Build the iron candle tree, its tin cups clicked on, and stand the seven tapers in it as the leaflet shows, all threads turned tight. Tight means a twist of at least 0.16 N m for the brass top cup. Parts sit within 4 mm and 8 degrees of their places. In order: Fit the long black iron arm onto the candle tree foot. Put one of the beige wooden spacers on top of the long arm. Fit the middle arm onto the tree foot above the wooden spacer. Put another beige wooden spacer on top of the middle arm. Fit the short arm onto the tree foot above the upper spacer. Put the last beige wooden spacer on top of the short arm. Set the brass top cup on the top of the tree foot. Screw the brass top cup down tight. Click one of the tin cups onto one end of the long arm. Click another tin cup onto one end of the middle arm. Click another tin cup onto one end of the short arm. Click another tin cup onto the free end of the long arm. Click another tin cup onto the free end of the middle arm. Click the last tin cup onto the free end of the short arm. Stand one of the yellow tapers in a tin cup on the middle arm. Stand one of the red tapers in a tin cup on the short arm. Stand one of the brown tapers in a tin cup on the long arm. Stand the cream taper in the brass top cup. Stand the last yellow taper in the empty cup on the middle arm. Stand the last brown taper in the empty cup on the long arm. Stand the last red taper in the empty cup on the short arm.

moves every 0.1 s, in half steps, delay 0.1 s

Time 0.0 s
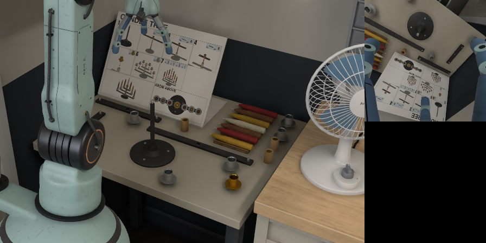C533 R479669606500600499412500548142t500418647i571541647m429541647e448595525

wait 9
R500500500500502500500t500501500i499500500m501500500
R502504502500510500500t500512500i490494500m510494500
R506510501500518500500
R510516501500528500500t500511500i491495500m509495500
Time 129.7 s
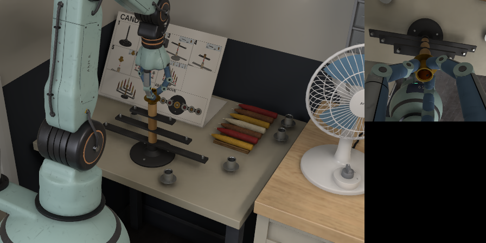C533 R485706602500600500565500424019t500482645i515501644m488515646e453596535

Rt501522487i471508485
Rt501511495i485501493m512481491
Rt500499500i501500500m501500500
Rt500498500i502501500m499501500
Rt500496500i503503500m496502500
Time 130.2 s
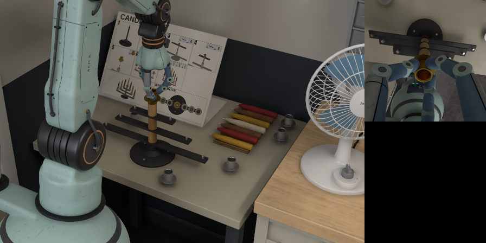C533 R485706602500600500563500423021t500481646i516500644m487516646e453596535

Rt500491500i509509501m489502500
R498500498t500489500i511511501m488500500
Rt500493500i509513501m491499500
Ri504508501m495498500
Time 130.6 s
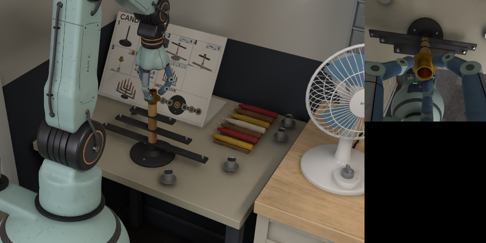C533 R485706601500600500563500422040t500471646i525509645m478517646e452596535

R500484500i500504501
R502458500t500501501
R524452500502506498500m500499500
R564468502504514498500i499500500
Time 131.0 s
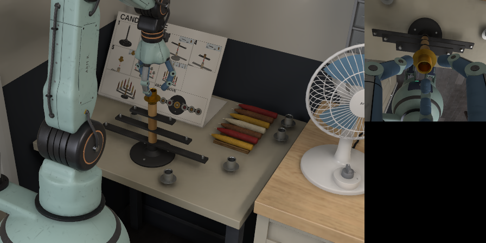C533 R485701601500600500563500422044t500470646i527515646m475516646e451596533

R591492502506516495500
R596518499504516496500
R580532495502514496500
R556538495502512496500
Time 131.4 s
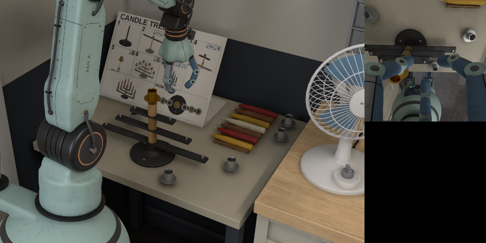C533 R504700601502600503553501415043t500471647i526515646m475515646e454597537

R528528495
R510512497
hold
hold
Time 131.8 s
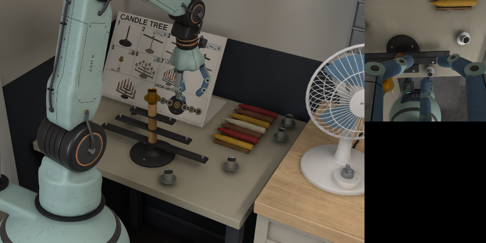C533 R510704600504600504550501413043t500471647i526515646m475515646e458598541

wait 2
R500502502
hold
R498502500
hold
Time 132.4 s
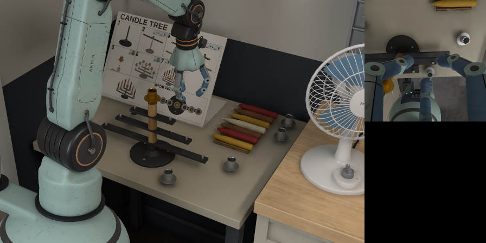C533 R510705601504600504550501413043t500471647i526515646m475515646e458598541

hold
hold
B496499500
B485495500
B470491500
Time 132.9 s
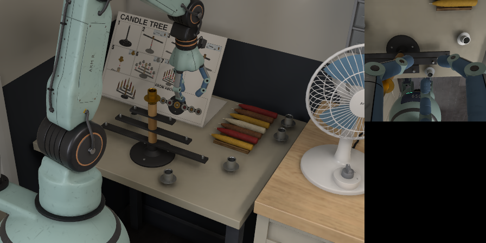C533 R510705601504600503550501413043t500471647i526515646m475515646e458598540

R499496492 B457487500
B450485500
B449484500
B454486500
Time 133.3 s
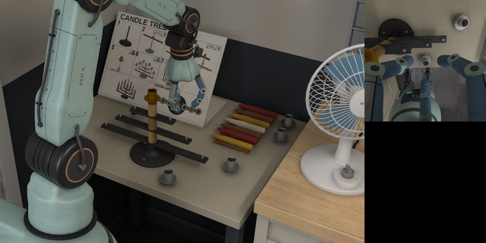C533 R506705583504600504550501413043t500471647i526515646m475515646e455598523

B465489500
B478493500
hold
hold
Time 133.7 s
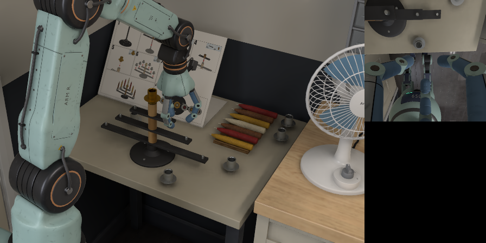C533 R502704566504600504550501413043t500471647i526515646m475515646e451598506

hold
hold
hold
hold
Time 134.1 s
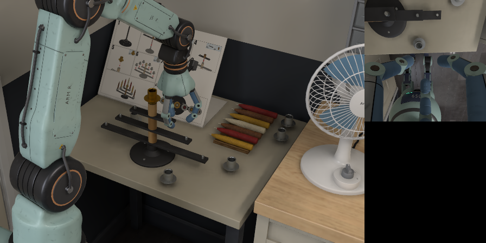C533 R503705567504600504550501413043t500471647i526515646m475515646e451598507

hold
hold
hold
R496526502
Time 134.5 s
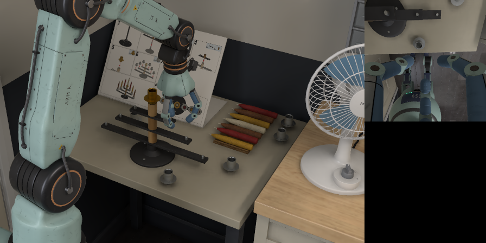C533 R503705567504600504550501413043t500471647i526515646m475515646e451598507

R492556505498498502500
R488580505496498504500
R485594507496498504500
R483596508
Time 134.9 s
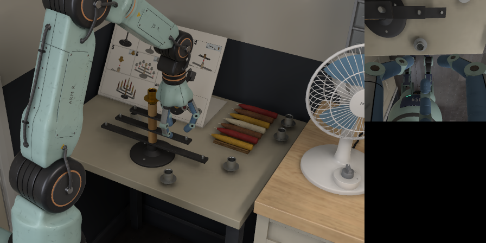C533 R501715567503600502550501414043t500471647i526515646m475515646e455600512

R484590505498498502500
R488572503
R492552503498500502500
R494526503
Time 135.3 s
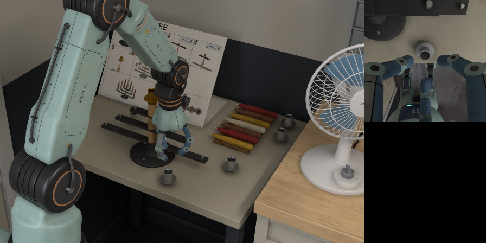C533 R498735569501600500552500414043t500471647i526515646m475515646e462606522

hold
hold
hold
R501522494
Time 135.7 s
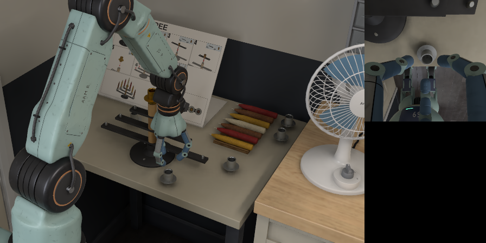C533 R497738569500600500551500414043t500471647i526515646m475515646e463608524

R501546488
R499554490
R499554494
R500542498
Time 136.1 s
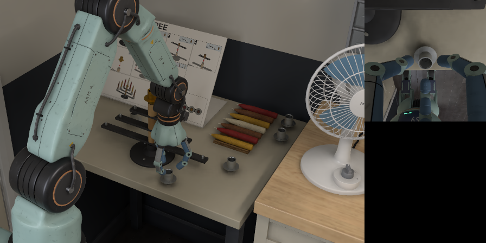C533 R497746567500600500551500414043t500471647i526515646m475515646e466611528

R500532500
R500516500
hold
R500500500
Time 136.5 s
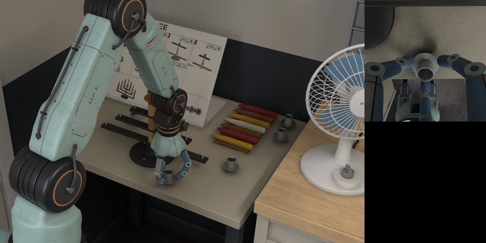C533 R497753567500600500551500414043t500471647i526515646m475515646e469615532

Rt500506499i496498500m503498500
hold
Rt500506500i496498500m503498500
Rt500504500i496498500m504498500
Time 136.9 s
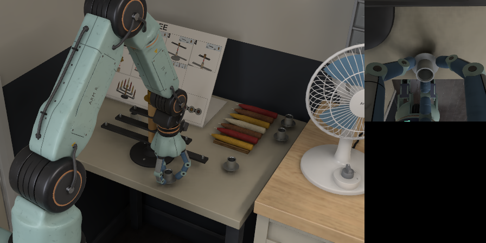C533 R497753567500600500551500414036t500476646i523514646m477514646e469615532

Rt500504500i496498500m503498500
Rt500505500i496497500m504498500
Rt500505500i496497500m504498500
Rt500504500i496497500m504498500
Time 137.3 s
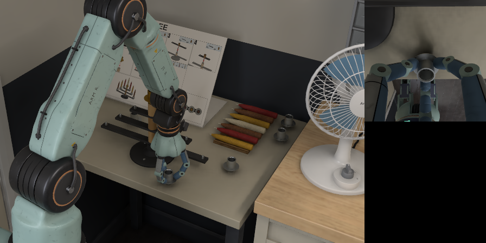C533 R497753567500600500551500414027t500480647i519511647m481512646e469615532

Ri498499500m504498500
Rt500505498i493496497m506496497
Rt500515492i481489489m518489489
Rt500524486i471483479m528484480
Rt500525485i469482477m530483478
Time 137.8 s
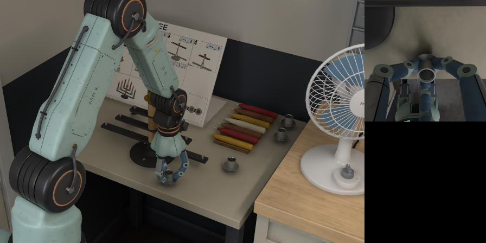C533 R497753567500600500551500414022t500483646i517510647m483510646e469615532

hold
hold
R500474500m529485480
R504446500
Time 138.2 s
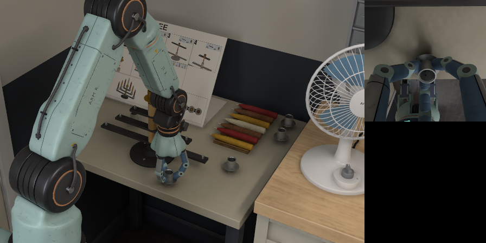C533 R497753567500600500551500414019t500485645i517510646m484509645e469615532

R526430504500506500500
R551426509498514500500
R568428516498518500500
R572434521498520500500
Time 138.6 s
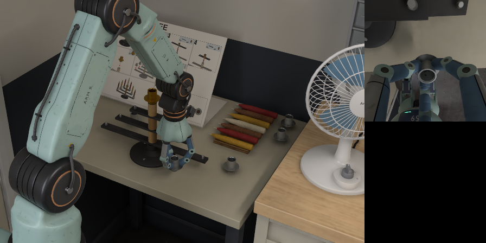C533 R503739568500600499547500412019t500485645i517510646m484509645e466609525

R572444535498522500500
R563458546500520498500i469482477m530486480
R545474546502516498500
R528486538502512500500
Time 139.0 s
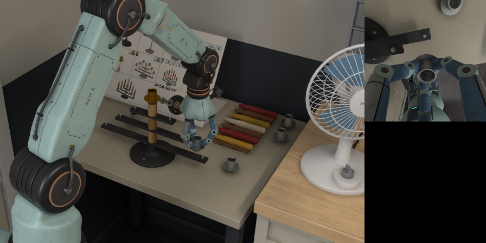C533 R516728574500600498535499406019t500485645i517510646m484509645e470611526

R514494521502506500500
hold
hold
hold
